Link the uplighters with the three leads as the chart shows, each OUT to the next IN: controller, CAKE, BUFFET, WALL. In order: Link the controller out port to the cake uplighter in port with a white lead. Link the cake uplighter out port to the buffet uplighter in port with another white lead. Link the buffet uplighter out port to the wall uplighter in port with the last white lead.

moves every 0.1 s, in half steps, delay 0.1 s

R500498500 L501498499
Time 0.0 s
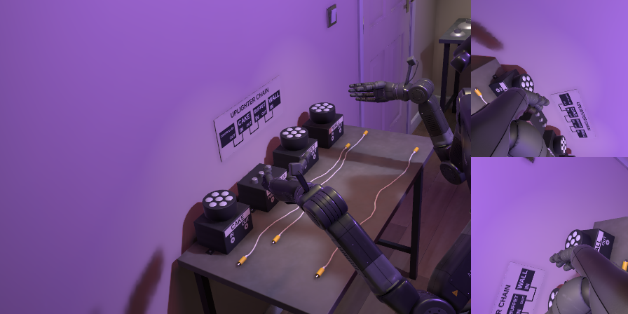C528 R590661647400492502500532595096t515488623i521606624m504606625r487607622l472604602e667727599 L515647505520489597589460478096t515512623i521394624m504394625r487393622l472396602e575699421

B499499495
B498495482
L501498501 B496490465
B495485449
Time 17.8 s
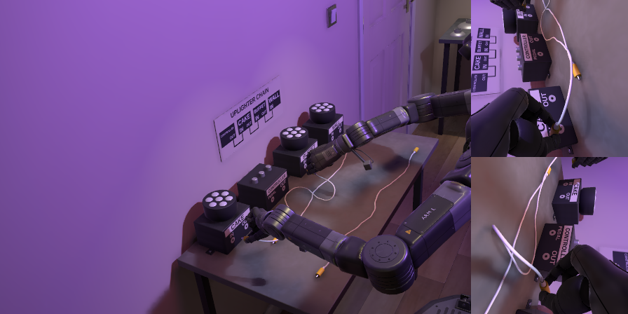C528 R542718608459569560418501443001t515536624i516559626m507545563r490543556l478541551e647684634 L483718526430569520473500404001t515464624i518441626m506455563r490457556l478458551e560675437

R447498437499460501500t502517494 L498500514500542500500t502487496i500514495
R444506464499468501500 L486504517500534500500t502492498i499508497
R447510492499482501500 L480508522500524500500
R458514510 L477508522m500500501
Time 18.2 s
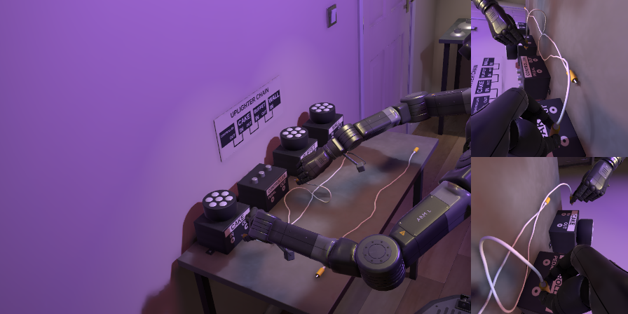C528 R529719595445569546436500423001t515536624i517559626m507545562r490543556l478541551e640680630 L482719529439569539446500416002t516465624i516441626m506455563r490457556l478458551e558679444

R476508514500498500500 L484506518l500500501
Rt502512496i501488496l500501500 L492500509
Rt502508498i500492498
R503496500
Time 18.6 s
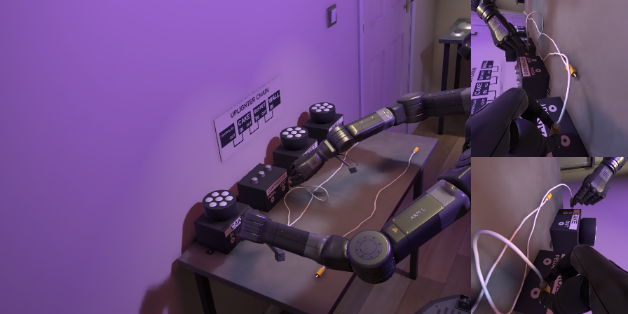C528 R524720597444569545437500422001t515536624i517559626m507545562r490543556l478542551e636678627 L479720532441569541443500418002t516465624i516441626m507455563r490457556l478458551e555681451

Rm500500501l501500500
Rr500500501
hold
hold
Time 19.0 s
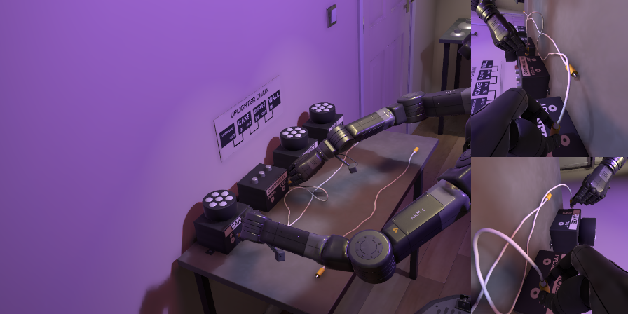C528 R524720597444569545437500422001t516536624i516560626m507545563r490543556l478542551e636678627 L479720532440569541444500417002t516465624i516441626m507455563r490457556l478458552e555681451

hold
Lt499491497
hold
hold
R501506501499498501500 L499508501500502500500
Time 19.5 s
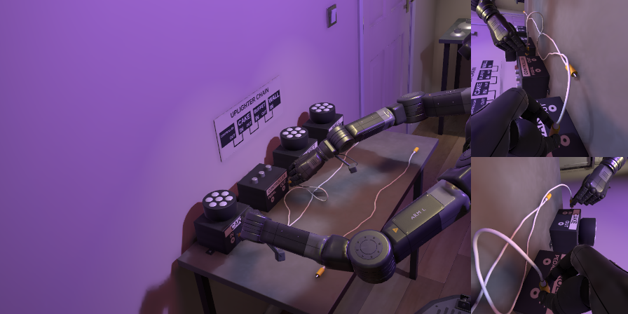C528 R524720597444569545437500422001t516536624i516560626m507545563r490543557l478542551e636678627 L479720532440569541444500417002t516464624i516440626m507455563r490457556l478458552e555681451

R499516501499496501500 L494520503499504499500
R496530504501492501500 L489532506499508499500
R492532503501492501500 L485532508499508499500
R490528507501494501500 L485522510
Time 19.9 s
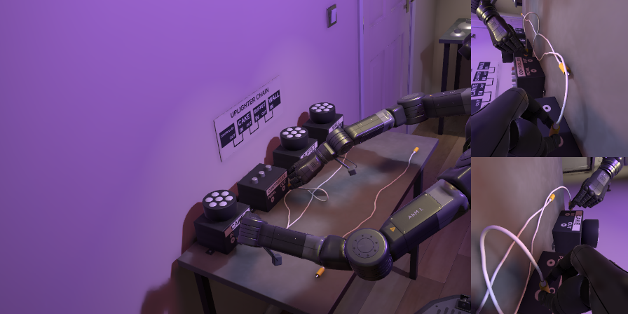C528 R523724597442569543440500420001t516536624i516560626m507545563r490543557l478542551e636679627 L477725533442570542441500419002t515464624i516440626m507455563r490457556l478458552e555683455

R488516507t500508497 L486508512
R489506509 L488498510
R490498510499498501500 L489494509
R495498511
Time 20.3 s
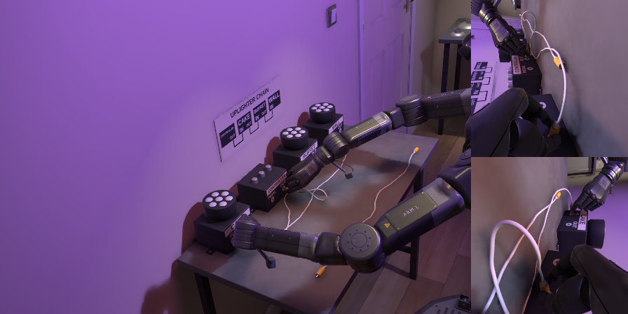C528 R521727598441569542441500419001t515536624i516560626m507545563r490543557l478542551e635680625 L474727535443570543440500420002t516464624i516440626m507455563r490457556l478458552e553684462

R495498511 L497496506t500490497i502511497
Rt500510497i502489496 Lt499488496i502513496
R497498509t500511497i502488496r500500499 Lt499487495i502514495l500500499
Rt500513496i502486495 Lt500485495i503516495m500500499
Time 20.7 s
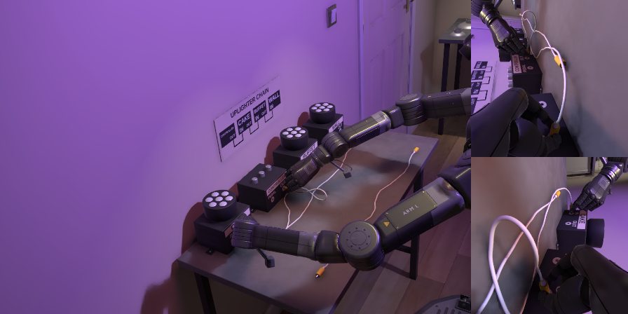C528 R520728600440569541442499418001t516536624i516560626m507545563r490543557l478542551e634679625 L474727535443570543440500420001t516464624i516441626m507455563r490457556l478458552e552683463

Rt500515495i502485495m500500499 Lt500484494i503518494
Rt500517494i502483494 Lt500483494
Ri503483494
Rt501519493i504481493 Lt500481493i504520492
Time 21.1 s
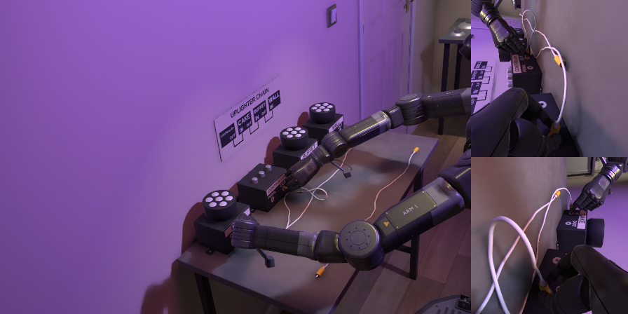C528 R520727600440569541442499418001t516536624i516559626m507545563r490543556l478542551e634679625 L474727535443570543440500420001t516464624i516441626m507455562r490457556l478458551e552683464

R499498507t501523491i504477490 L497498503t500477491i504524490
R496498507t501524490 L494498503t500476490
R495498509i501476489 L495498506i501524489
R493500510 L493498507t501476490i500524489
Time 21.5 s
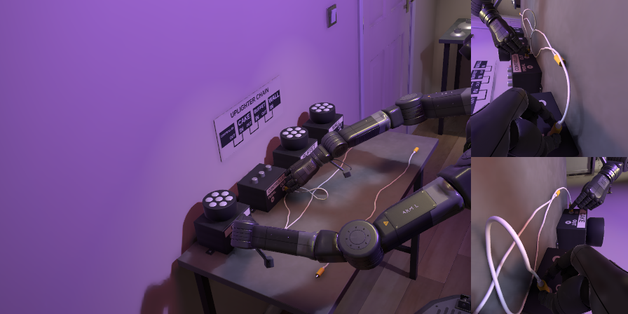C528 R520727600440569541442499418000t516537624i521559626m507545562r490543556l478542551e634678625 L473727535443570543440500420000t516464624i520442626m507455562r490457556l478458551e552683464

R492498512 L490498510
R489498515t502523491 L488496510
R489498517 L486496509
L488496507
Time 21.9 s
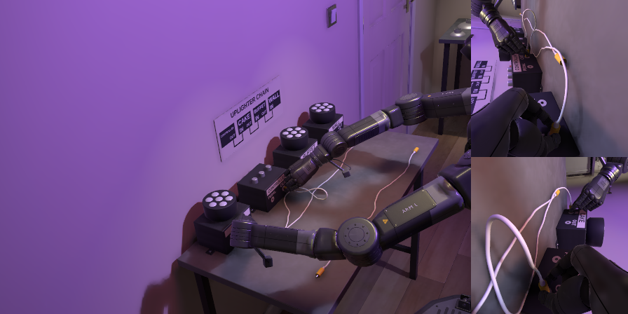C528 R519727600440569541442499418000t516537624i517559625m507545562r490543556l478542551e633678624 L473727536444571543439500420000t516463624i516441626m507455562r490457556l478458551e552683467

R493498513
R493498510 L493496507
R496500507 L497498506
R500502503 L500498503
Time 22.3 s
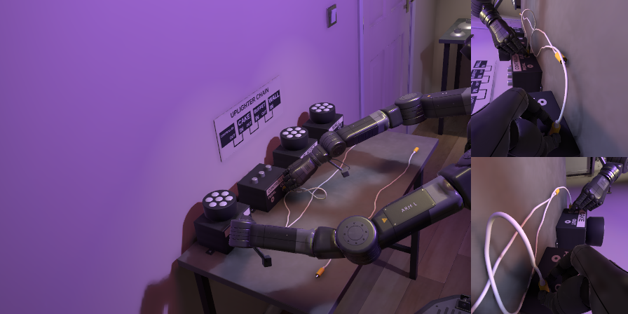C528 R518727601440569541442499418000t517536624i516559625m507545562r490543556l478542551e632678624 L472727536444571543439500421000t516463624i516441626m507455562r490457556l478458551e551682468

R503502500 L503498500
R506500497 L506498497
R506500497 L507498496
R507500496t503524490i504477490
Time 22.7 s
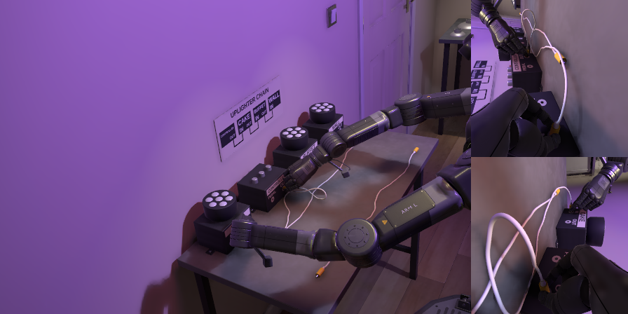C528 R519727600440569542442499419000t515536624i516559625m507545562r490543556l478542551e633678624 L472727536443570543440500420000t515463624i516441626m507455562r490457556l478458551e552683466

Lt501482493i503519493
Lt501486495i503515495
Lt501489496i502512496
Lt501488496i502514495
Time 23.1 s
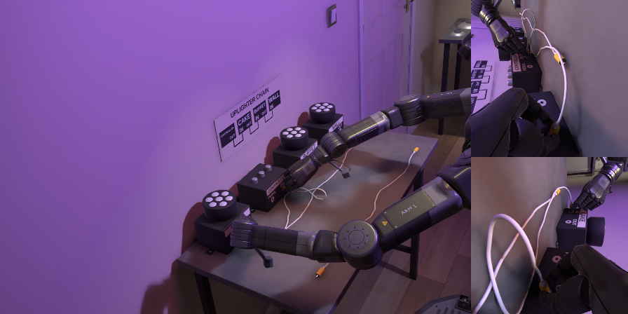C528 R519728600440568542442499419000t515536624i516559625m507545562r490543556l478542551e633679624 L473728536443570543440500420001t515463624i516441626m507455562r490457556l478458551e552683464

Lt501486495i502516494
Rt502514495i502487495 Lt501492497i502509497
R503498497t500501500i500499500 Lt500499500i500501500
Rt500499500i500501500 L504496498t500501500i500499500
Rt500499500i500501500 Lt500501500i500498500
R504492498t501499500i500502500 L504490498t500502500i500498500
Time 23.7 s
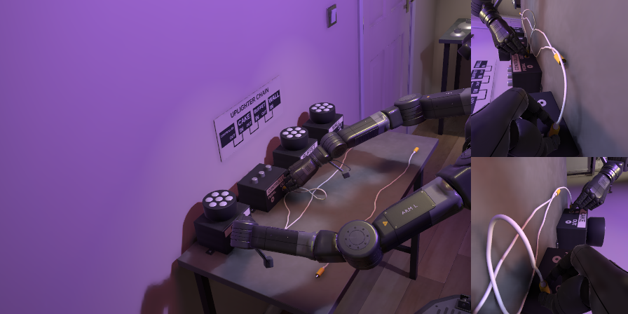C528 R519728600440569542442499419002t515535625i516560626m507545562r490543556l478542551e633679624 L473728535443570543440500420003t514465624i515439626m507455562r490457556l478458551e552683464

R507480496t501498500i500503500 L506482497t501503500i500498500
R518464489t501492500i500508500m500500502r500498502l500499501 L515468492t501508500i500493499m500500502r500501502l500501501
R537450478t500492499i499506499m500499507r500499504l501498505e516484526 L531452482m500501507r500500504l501502505e508482445
R560448485501506499500t500494500i499504500m500499505r500497505l500499503 L548444469i499496499m500501505r500501504l501501504
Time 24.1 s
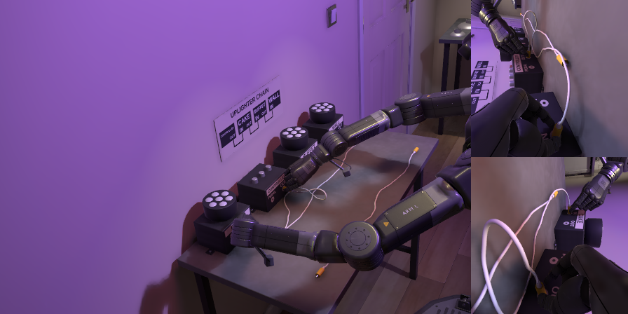C528 R520725599440569542442499418008t515531625i516564626m507545563r490542556l478542551e634678625 L474725535443570543440500420008t515469624i516436626m507455563r490457556l478459551e552683462

R578458516500518500500t500498500m500499507r500499506l500499506 L561446458m500501508r500503505l500500505
R587476554500532500500m500501504l500499504 L561458461t500501500r500503504l501501504
R585490582500540500500r500500504 L546470472m500500505r500501504l501501504
R578496595500544500500m499500502l501499502 L528480485r500499503
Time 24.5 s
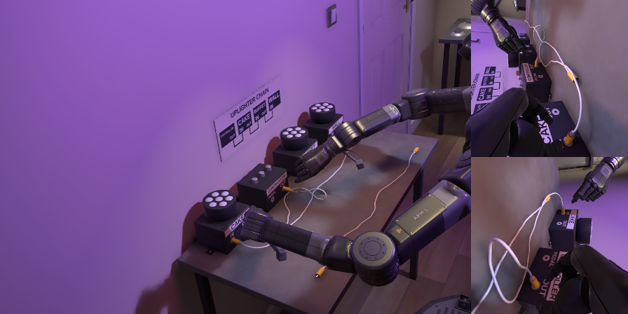C528 R533717601445569547434499425015t515525625i515568626m507544570r490540563l478540557e643678634 L483716528443570542440500420014t515473624i515432625m507457571r490460562l478460557e557679446

R573498601500544500500m499500502r500500502 Lr500500502
R574498602499544499500 Lr500500502l500500501
R576498601499544499500m500500502e559504528 L503498500
R576498598501544499500e556500525 Lm499500501
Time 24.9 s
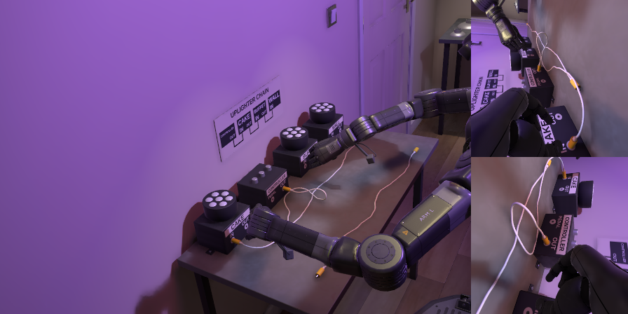C528 R548717619460569560416499446015t515525625i515568626m506544573r490540566l479539559e656682640 L486714526443570543440500420015t515474624i515432625m507457573r490460565l479461559e558677442

R574498599501544499500e555498524
R574498599500544500500e553498519
R576498601500544500500
R574496599500542500500
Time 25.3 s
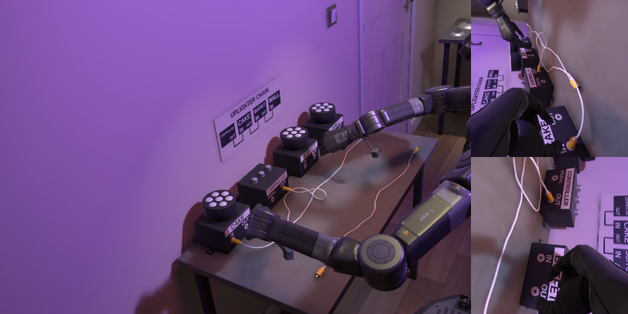C528 R563717638479569569404499472015t515525625i515568626m506544574r490540566l479539559e667682645 L486714526443570543440500420015t515474624i515432625m506457574r490460566l478461560e558677441

R576498601501542499500
R574498602499544499500
R574498602500544500500
R574496602500544500500e536486512
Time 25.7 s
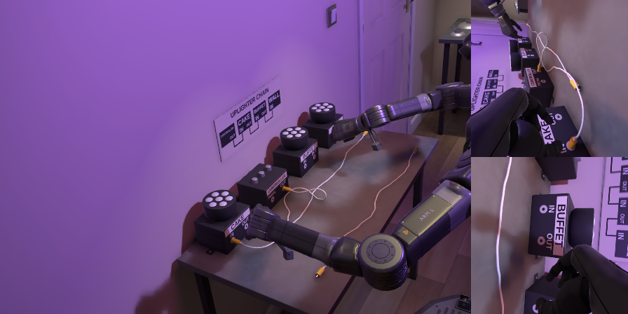C528 R578717657499570572400499499015t515525625i515568626m506544574r490540566l479539559e677682647 L486714526443570543440500420015t515474624i515432625m506457574r490460566l478461560e558677442

R574498602501544499500e534484510
R574496602500544500500e530484509
R574496602499544499500
R574498602499542499500
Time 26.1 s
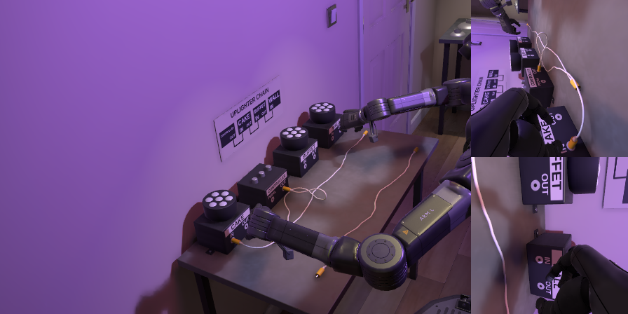C528 R590716674517570570403499524015t515525625i515568626m506544574r490540566l479539559e684679649 L486714526443570543440500420015t515474624i515432625m506457574r490460566l478461560e558677442

R574500602500542500500
R565514588500536500500
R544540558501524499500
R524556533501514499500
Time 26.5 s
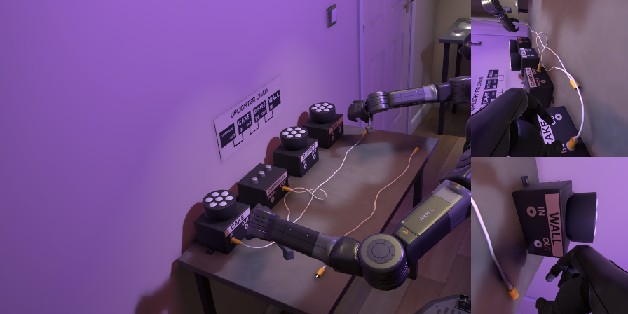C528 R606717694537570561414500552015t515525625i515568626m506544574r490540566l479539559e688678650 L486714526443570543440500420015t515474624i515432625m506457574r490460566l478461560e558677442

R509554511
R503534503e494508497
R501516499
hold
